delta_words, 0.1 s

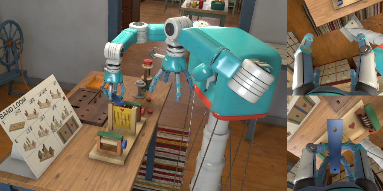R -97 680 1306, 0 100 0, 98 1 -19, 40, tips 0 -27 122, 26 0 122, 0 26 122, -27 0 122. L 126 484 1008, 0 100 0, -22 0 98, 126, tips 0 73 123, 73 0 123, 0 -73 123, -73 0 123. Base. Camera 915, 3 46 89, 100 -6 0

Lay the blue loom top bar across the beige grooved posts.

R right 3 up 2 away 3 tipaway 0 close 15t500513495i481500492m500480491r520500492 L right 4 up 2 away 4 tipaway 0 B500500501
